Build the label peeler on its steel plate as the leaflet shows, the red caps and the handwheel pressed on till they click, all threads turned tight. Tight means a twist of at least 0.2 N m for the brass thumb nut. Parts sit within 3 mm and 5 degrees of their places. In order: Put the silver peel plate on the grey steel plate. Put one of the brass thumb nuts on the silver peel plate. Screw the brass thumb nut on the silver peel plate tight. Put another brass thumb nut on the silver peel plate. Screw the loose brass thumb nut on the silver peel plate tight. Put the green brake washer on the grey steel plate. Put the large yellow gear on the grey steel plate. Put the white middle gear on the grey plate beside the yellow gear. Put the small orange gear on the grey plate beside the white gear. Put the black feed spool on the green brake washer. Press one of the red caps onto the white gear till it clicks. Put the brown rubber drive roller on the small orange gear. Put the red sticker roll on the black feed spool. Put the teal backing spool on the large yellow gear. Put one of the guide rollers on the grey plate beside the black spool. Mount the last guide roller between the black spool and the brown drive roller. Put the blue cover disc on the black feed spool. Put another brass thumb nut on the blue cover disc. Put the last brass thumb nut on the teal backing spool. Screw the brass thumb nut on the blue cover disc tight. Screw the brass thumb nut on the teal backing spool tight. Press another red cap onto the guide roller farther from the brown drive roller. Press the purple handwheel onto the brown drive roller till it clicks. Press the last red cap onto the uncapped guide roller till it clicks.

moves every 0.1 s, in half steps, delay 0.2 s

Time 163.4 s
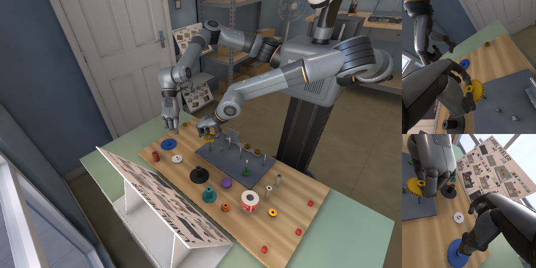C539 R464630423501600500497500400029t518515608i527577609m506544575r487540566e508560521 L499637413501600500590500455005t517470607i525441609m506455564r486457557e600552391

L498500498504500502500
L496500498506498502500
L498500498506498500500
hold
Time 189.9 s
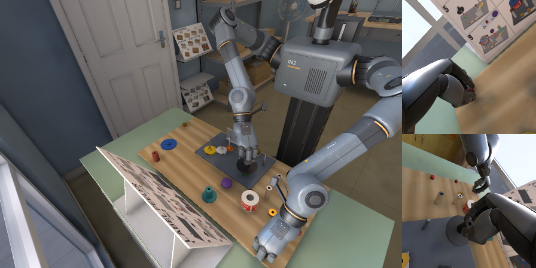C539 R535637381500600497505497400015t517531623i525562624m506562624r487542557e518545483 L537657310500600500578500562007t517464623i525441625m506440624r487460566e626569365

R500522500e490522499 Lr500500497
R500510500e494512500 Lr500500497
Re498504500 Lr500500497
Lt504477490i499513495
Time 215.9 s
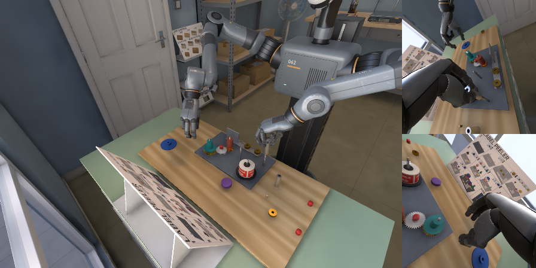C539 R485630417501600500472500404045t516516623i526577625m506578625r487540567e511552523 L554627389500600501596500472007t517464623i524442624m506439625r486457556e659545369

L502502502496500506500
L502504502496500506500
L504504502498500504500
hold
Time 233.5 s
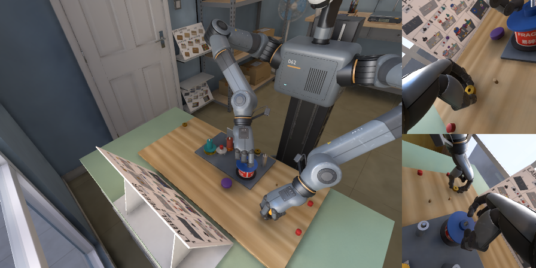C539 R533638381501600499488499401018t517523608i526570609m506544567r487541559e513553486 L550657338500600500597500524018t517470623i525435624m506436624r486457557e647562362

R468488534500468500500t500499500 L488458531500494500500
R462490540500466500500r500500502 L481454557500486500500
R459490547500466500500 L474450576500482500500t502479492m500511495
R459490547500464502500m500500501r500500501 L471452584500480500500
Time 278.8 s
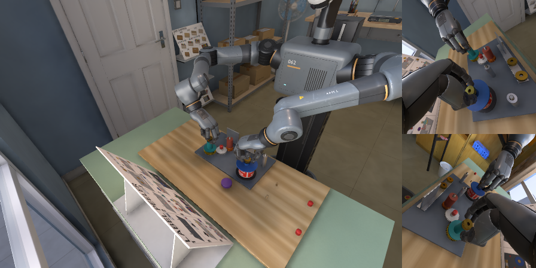C539 R499637415499600499576500436030t517523623i526570624m506570624r487540567e503588513 L535637380500600500588500453018t517471623i525436625m506436624r487459562e636554367

hold
Ri500498500m500499500 Lt501482495r500499497
Rt502517495i499489498m500493497r500500498 Lt501483495m500507498
R500500500502516500500t503529489i499483495m500487494r500500497 L500500498500516500500t501485496i499509497m500506498
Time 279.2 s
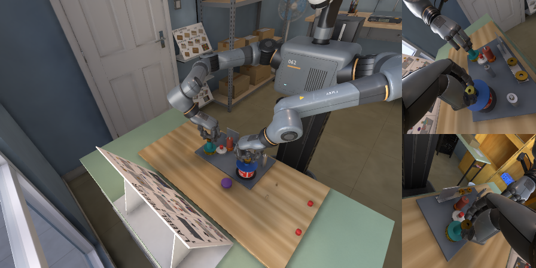C539 R500637415501600499596499472022t517527623i525568625m506564625r487540567e504590501 L535637380500600500588500453018t517471623i525436625m506436624r487459560e636553367

R500500502502550502500m500487494e495486550 L500500498500554500500r500499499
R500500502500582502500t503521493i499488497m500489496r500500497 L500500498500586500500e461578486
R500498500498596500500i499489497r500500497 L500500498500602500500r500499499
R500500500498600500500t504522493 L498500498500608498500e411560521
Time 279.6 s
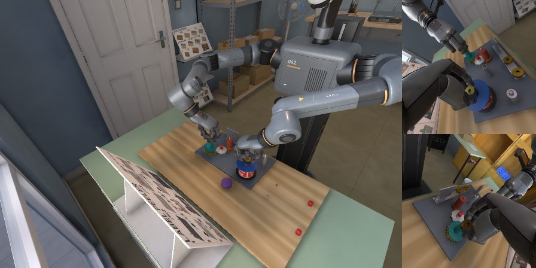C539 R500637415500600500590500456017t516530623i525565624m506563624r487540564e503589505 L535637380500600500578499438019t517471623i525436625m506436624r487458557e635559365

R500500500500598500500r500500497 L498500498500606498500
R500500502500592500500t503519494i499490497m500491496 L498500500502600500500e407532548
R500500500498588500500t503516495i499491497m500492497r500500497 L498502500502596500500
R502500498498586500500t502514496i499492498m500493497r500501497e506512526 L498500500500594498500
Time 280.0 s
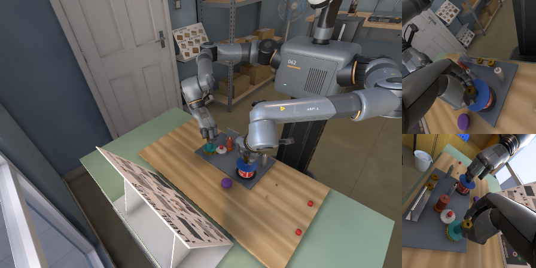C539 R500637415500600501538501407018t516530623i525565625m506563624r487540561e505583523 L535637380500600499513499401019t517471623i525435625m506436624r486457556e618573368

R504500498500590502500t502514496 L498500500498596498500
R502500498500596502500t502513496i499493498 L498502502498604498500
R502500498498602502500r500501499e494552466 L498500502498588498500t501492498i500506499m500504499e453504555
R502500498498604502500m500494498 L498500502500548498500t500499500i500501500m500501500
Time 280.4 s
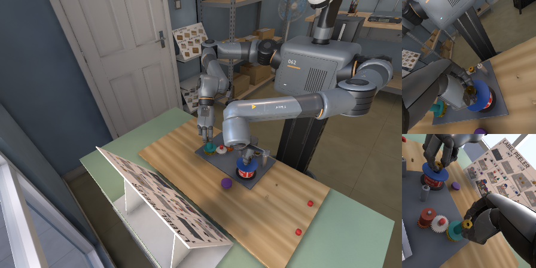C539 R500637415501600501473502404018t516529623i525565625m506563624r487541557e506584528 L534637379500600500446500416019t517471623i525435625m506435624r486457556e601577381

R502500498500604502500t502515496m500493498r500501499 L500500502500516500500t500501500i500499500m500499500
R502500496502604502500t503517495i499491498m500492497 L500500500500504500500t499501500i500499500m500498500
R500498496502584502500t501509498i500495499m500496498e499522418 L500502500500480500500t499502500i500498500m500497500
R500500498502544502500t501501500i500499500m500499500 L500502500498436500500t500502500i500497500m500497500
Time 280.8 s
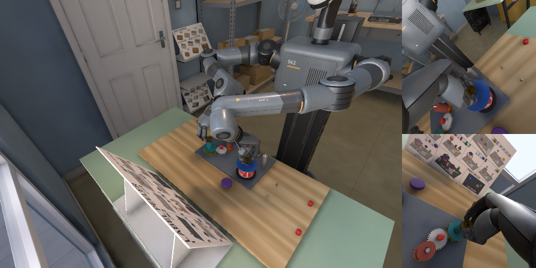C539 R500637415501600500414501449018t516529623i525565624m506563624r487542556e504594518 L534637380500600500417500445021t517472624i525434625m506435625r486457556e595578388

R500500498502514500500t501499500i500501500m500501500 L502500500500404500500t500504500i500496500m500496500r500501503e553490443
R502498498502504500500t501499500i500503500m500502500 L504498498500392500500r500502506
R502500498502482500500t501499500i500503500m500503500 L504498498500390502500r500503507e592478424
R502500500500440500500t500498500i500503500m500503500 L504500500502388502500r500502506e602468432
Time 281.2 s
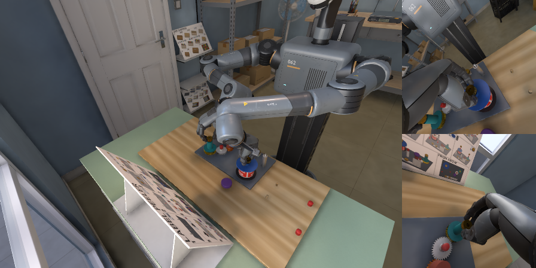C539 R499637415501600500401501487021t516527624i525565625m506564625r486542556e504596507 L534637380500600499445499416027t517475624i526431625m506431625r486458557e601577381

R500500504500408500500t500496500i500503500m500504500 L502498502502388502500r500500505
R500498506500398500500t500497500 L502496504502388502500e600454460
R500498504500398498500i500502500m500503500r500499503 L502498504502392502500t500494500i499507500m500505500
R498498502498402498500r500498506 L502500502500396502500t500495500r500500501e570424498
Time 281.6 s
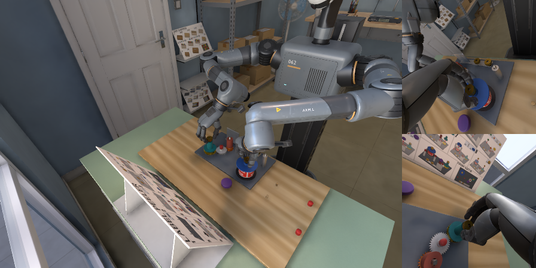C539 R500637414500600501413501450026t516525623i525568625m506568625r486542556e504593517 L534637379501600499525498403031t517477624i526429625m506429625r487460564e621571367

R498500502498406498500r500498508 L502500500500410502500t500495500i499507500m500505500
R496500502498408498500 L502498500500448504500t500499500i500503499m500501500
R496498500498410498500r500500505 Lt501488496i499509497m500506497r500500499
R496498498500410498500 Lt503477492i499513495m500510495r500500497
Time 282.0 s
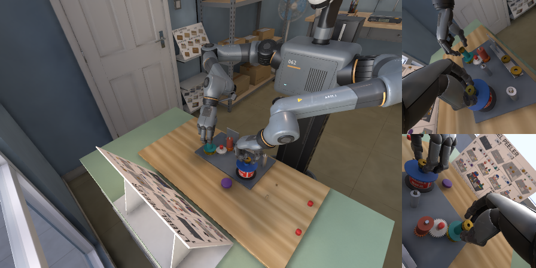C539 R500637415500600502469501405031t516523623i526570625m506570625r487540561e506587528 L535637380502600500585498447022t517473624i525434626m506434625r487460566e635556366

R500498496500410498500t500501500i500499500m500499500 Lt502482495i499509497m500507497
R500498498500406498500t500505500i500495500m500495500r500500501 Lt502483495i499510497m500507498r500500497
R500498500500400498500 Lt502480493i499512496m500508497r500500497
R502500500500422498500t500505500i499495500m500495500 Lt503477492i499513496m500510496
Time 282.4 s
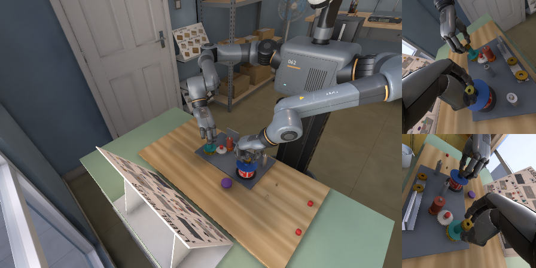C539 R500637415500600501535501406031t516523623i526570625m506570625r487540566e505587524 L535637380500600500588500453018t517470623i525436625m506436623r487460564e636554367

R502498498500464498500t500504500i500499500m500496500 Lt502485495i499509497m500506497r500500497
Rt501507499i500496499m500497499 Lt502484495i499511497m500507498r500500497
Rt502520494i499490497m500492496r500500497 L500498500500500500500t502482494m500507497
Rt502521493i499489497m500491496 Lt502480493i499513496m500508497r500499497
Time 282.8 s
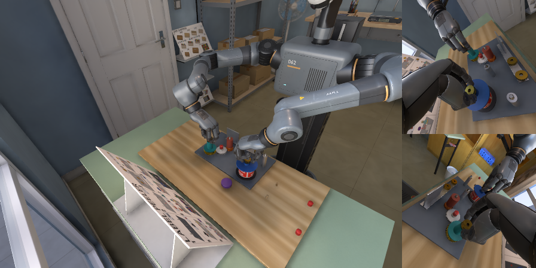C539 R500637415500600500577500437022t517527624i525566625m506565625r487540567e504591512 L535637380500600500588500453018t517470623i525435625m506436624r487460561e636554367

Rt502517494i499491497m500493497r500500497 Lt502483495i499510497m500507498
R502498500500508500500i499489497m500492497r500500497 L500500500500510500500t501485496m500506498
R500500500500542500500t501518494m500491497r500500497 L498500498500546500500t501488497i499508498m500505499r500499499e485546487
R500500500500576502500 L500500498500580498500t501486496i499509497m500505498
